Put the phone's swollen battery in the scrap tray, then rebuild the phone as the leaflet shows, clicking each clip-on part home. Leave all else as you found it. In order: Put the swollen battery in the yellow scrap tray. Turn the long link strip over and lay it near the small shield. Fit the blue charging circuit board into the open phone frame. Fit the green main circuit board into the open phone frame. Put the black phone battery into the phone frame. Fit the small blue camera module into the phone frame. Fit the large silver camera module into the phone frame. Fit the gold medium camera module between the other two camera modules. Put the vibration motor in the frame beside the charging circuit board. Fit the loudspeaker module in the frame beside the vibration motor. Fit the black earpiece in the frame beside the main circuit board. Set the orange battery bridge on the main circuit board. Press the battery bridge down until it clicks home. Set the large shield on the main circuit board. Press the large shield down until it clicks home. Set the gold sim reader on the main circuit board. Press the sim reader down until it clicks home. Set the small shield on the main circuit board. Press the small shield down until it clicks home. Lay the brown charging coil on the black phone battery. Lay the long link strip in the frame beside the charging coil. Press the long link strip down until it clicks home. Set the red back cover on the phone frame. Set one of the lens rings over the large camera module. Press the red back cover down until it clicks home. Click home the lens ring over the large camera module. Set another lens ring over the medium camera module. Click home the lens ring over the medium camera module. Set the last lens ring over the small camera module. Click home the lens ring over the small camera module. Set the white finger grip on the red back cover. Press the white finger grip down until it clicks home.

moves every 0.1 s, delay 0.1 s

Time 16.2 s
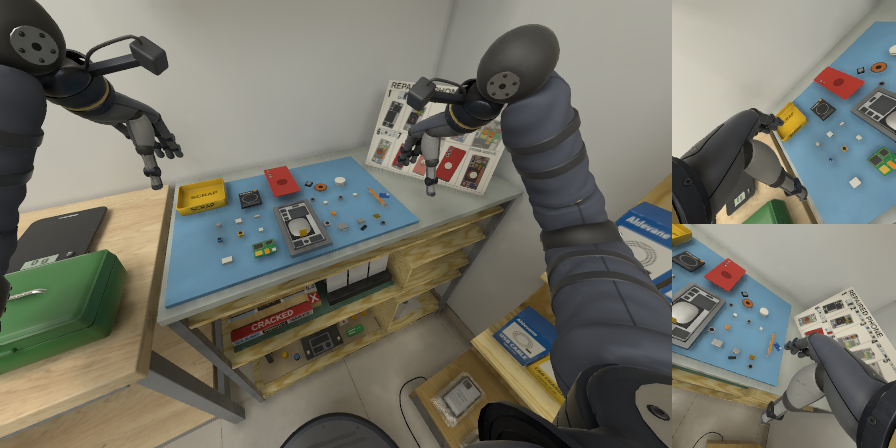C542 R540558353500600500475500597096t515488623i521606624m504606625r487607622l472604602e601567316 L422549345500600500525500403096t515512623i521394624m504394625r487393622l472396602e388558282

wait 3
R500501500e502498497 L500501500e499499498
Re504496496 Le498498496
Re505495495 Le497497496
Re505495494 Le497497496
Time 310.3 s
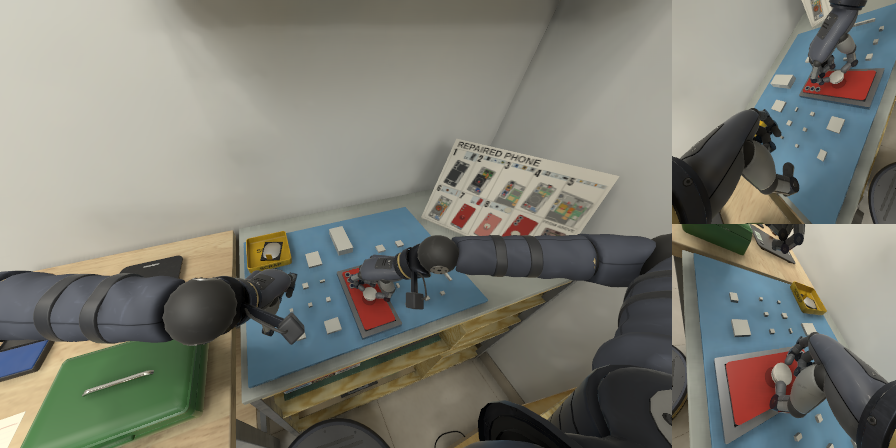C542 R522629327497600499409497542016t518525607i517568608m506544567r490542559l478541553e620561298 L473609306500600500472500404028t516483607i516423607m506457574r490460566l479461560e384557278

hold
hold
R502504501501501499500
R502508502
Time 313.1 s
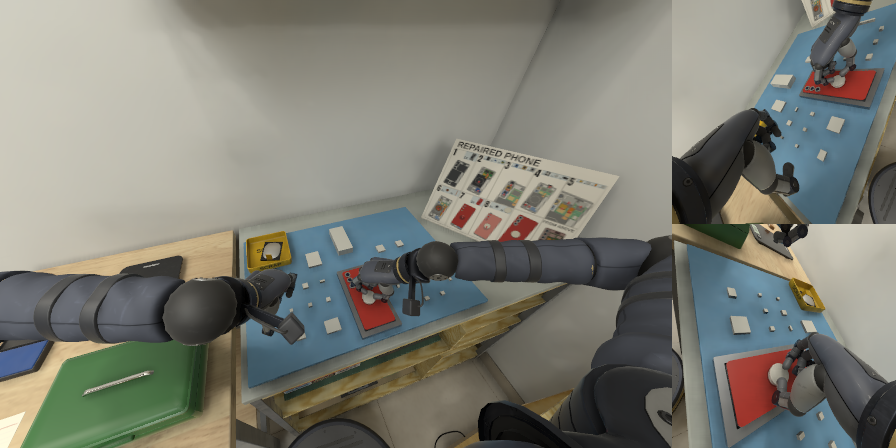C542 R522631327497600502411497545006t517530607i518559608m506543574r490540566l479539559e620562298 L473609306500600500472500404028t516483607i516423607m506457574r490460566l479461560e384557278

Ri500495500
Rt500504499i500495499
R500501500t500504499
R500502500
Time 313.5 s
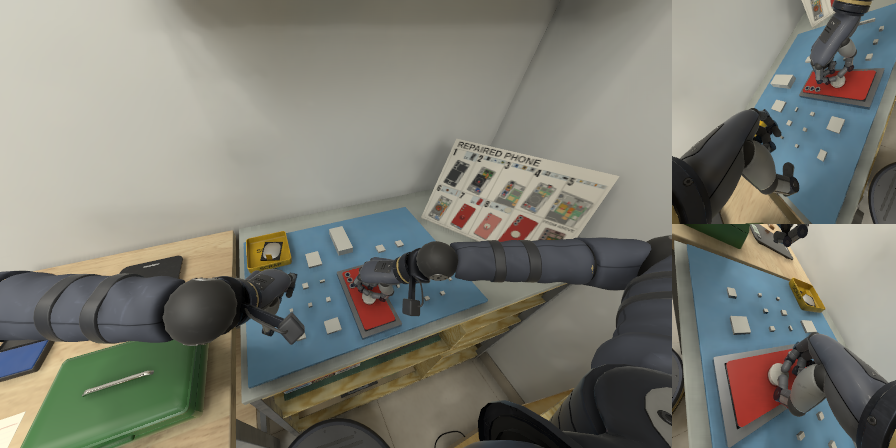C542 R522632327497600502411497545000t517535607i519553608m506543574r490540566l479539559e620562298 L473609306500600500472500404028t516483607i516423607m506457574r490460566l479461560e384557278

R500503500t500503500
R500503500t500503500i500499500
R500506499t500504500
R500508499t500505500
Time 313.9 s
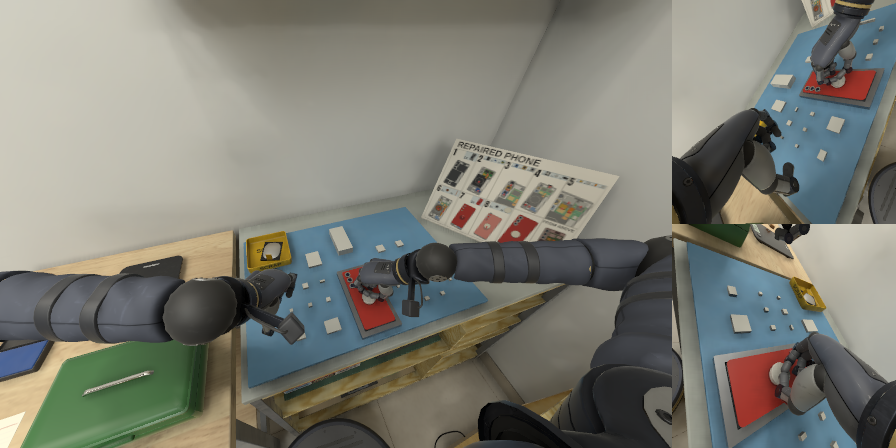C542 R522633328497600502411497545000t517539606i519552608m506543574r490540566l479539559e620562298 L473609306500600500472500404028t516483607i516423607m506457574r490460566l479461560e384557278

R501511499
R501513500t501500500i500499500
R500514500t501501499i501497499m500500497r500500498l500501498
Rr500500497l500500497
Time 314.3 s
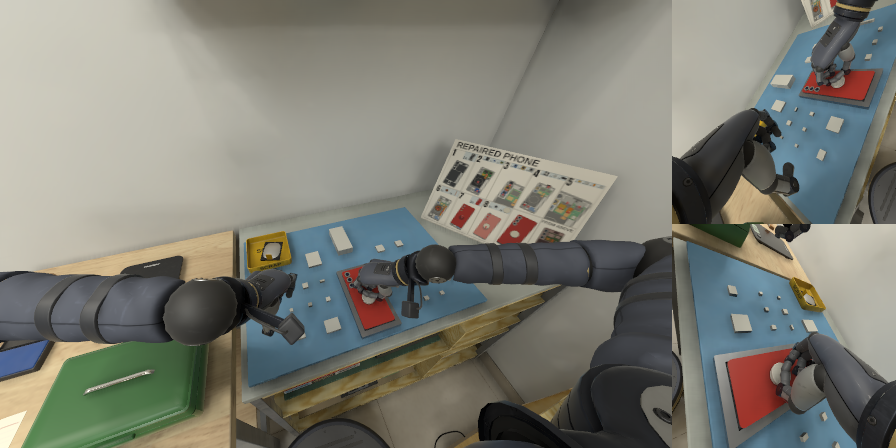C542 R521634328496600503411495545000t517540605i519551606m506543574r490540566l479539559e619563299 L473609306500600500472500404028t516483607i516423607m506457574r490460566l479461560e384558278

R501509499i500498501m500500497
R502503499m500500498r500500498l500500498
R502497499t500500501i499502502m500500499l500501500
R501491500t500496502i499506502m500500502r500500502l500500502
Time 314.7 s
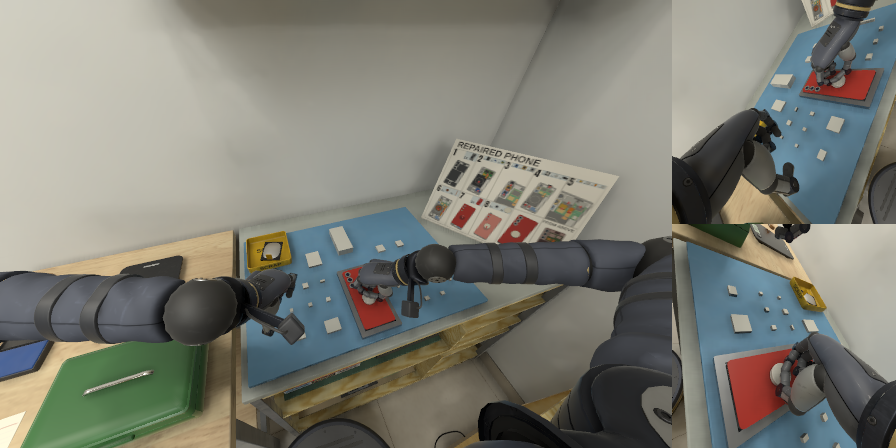C542 R521633328497600501411496545000t517540605i520551606m506544570r491540563l479539556e620563299 L473609306500600500472500404028t516483607i516423607m506457574r490460566l479461560e384558278

R501485501t500494501i499509501l500500502
R502483502i499508501l500500502
R503484504m500500502r500500502l500500502
R502486506r500501501
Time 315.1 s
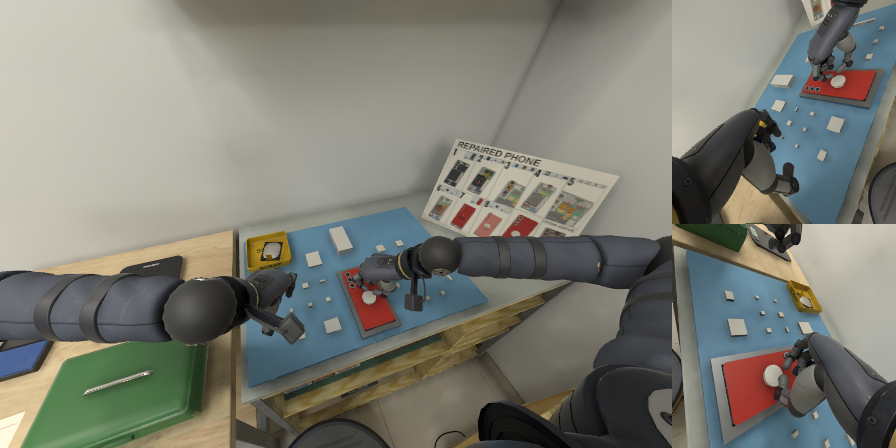C542 R522627328497600502411497545002t517534606i518560608m506543573r491540565l479539558e620561298 L473609306500600500472500404028t516483607i516423607m506457574r490460566l479461560e384557278

R501491505
R501495503
hold
hold
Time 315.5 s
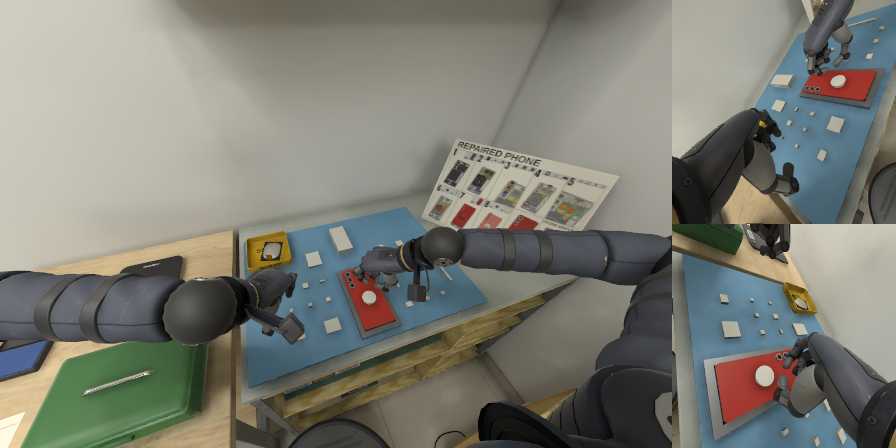C542 R523624330497600502411497545003t517533606i518561608m506543574r491540566l478539560e621559297 L473609306500600500472500404028t516483607i516423607m506457574r490460566l479461560e384557278

hold
R507487501500502500500t500492501i499508500
R517473503499503499500t499484502i498516500
R535466506499504499500t498485501
R551467509499505499500i499509499
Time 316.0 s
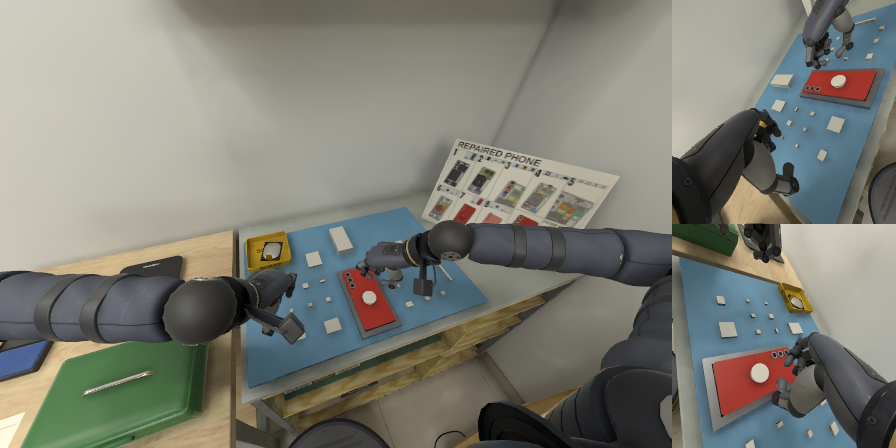C542 R526618331498600501412498547014t517526607i517568608m506543574r491540566l478539560e624557293 L473609306500600500472500404028t516483607i516423607m506457574r490460566l479461560e384557277

R561475511499506499500t499497499
R564485512499506499500
R560493512499505499500
R554499511499505499500
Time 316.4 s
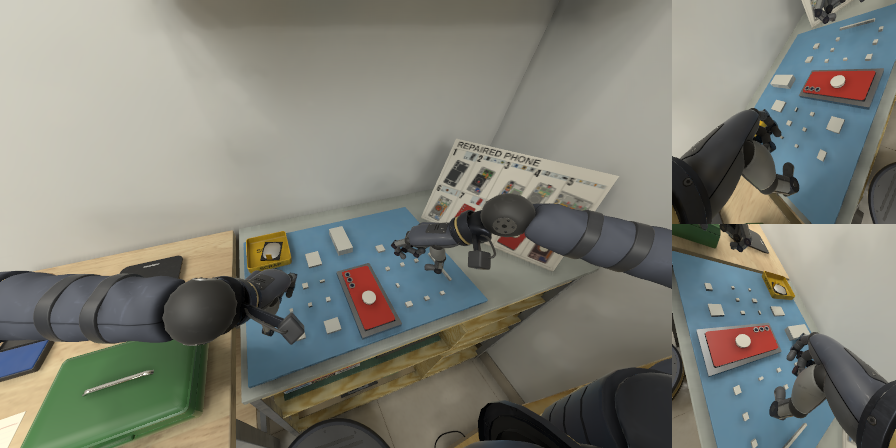C542 R550607335499600501416499554028t516517607i516577607m506543574r491540566l478539560e633553273 L473609306500600500472500404028t516483607i516423607m506457574r490460566l479461560e384557278

R542503509499504499500e505500477
R531506506500503499500e503502486
R519506503e502501492
R509504502500501499500e501500497
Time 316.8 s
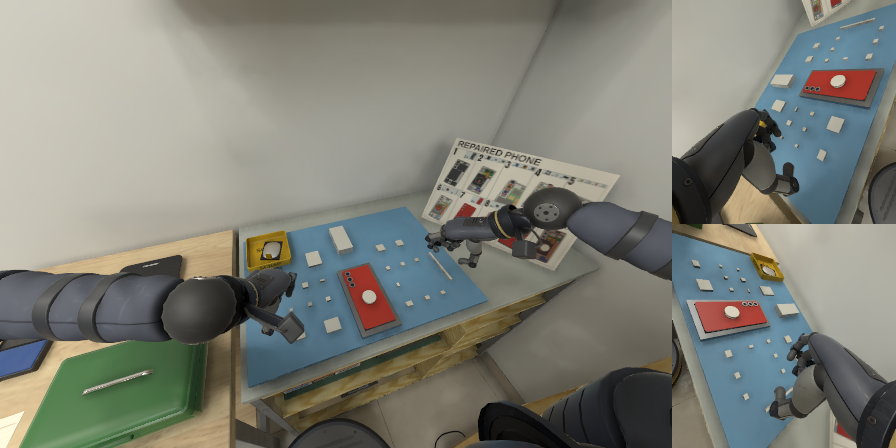C542 R568607339500600500419500559028t516517607i516577607m506543574r491540566l478539560e635552262 L473609306500600500472500404028t516483607i516423607m506457574r490460566l479461560e384557278

R503503501
hold
hold
hold
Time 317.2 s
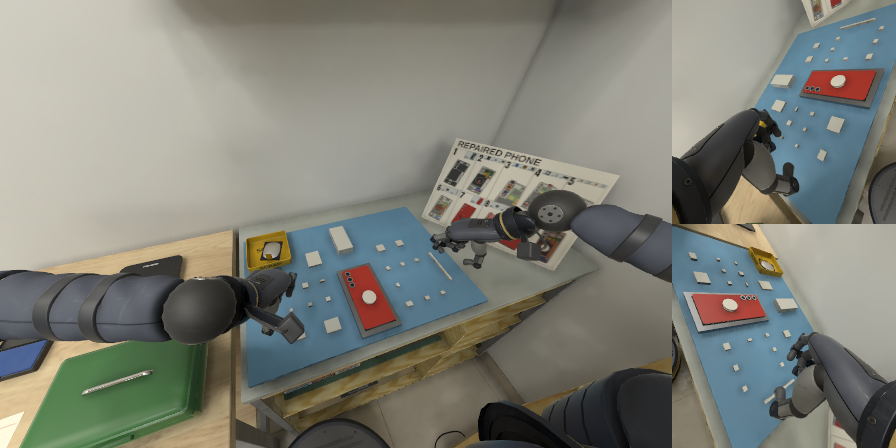C542 R572609340501600500420501560028t516517607i516577607m506543574r491540566l478539560e635552261 L473609306500600500472500404028t516483607i516423607m506457574r490460566l479461560e384557278

hold
hold
hold
hold
